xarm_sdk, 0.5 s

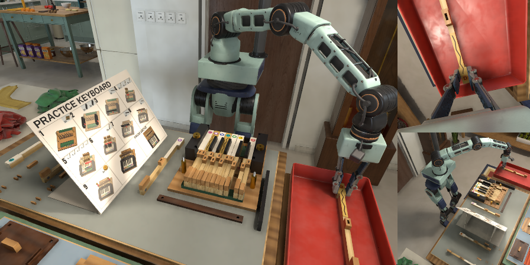R 491 503 44, 0 1 -100, 1 -100 -1, 21. Base. Camera 1150 294 579, -79 -30 -54, -35 94 0
arm.set_servo_cartesian([491.0, 502.9, 44.2, -179.2, 0.0, 0.4])
arm.set_gripper_position(131)
base.move(0.0, 0.0, 0.0)

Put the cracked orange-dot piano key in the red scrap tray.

arm.set_servo_cartesian([490.9, 502.9, 39.1, -179.2, -0.2, 0.4])
arm.set_gripper_position(61)
base.move(0.1, 0.0, 0.0)
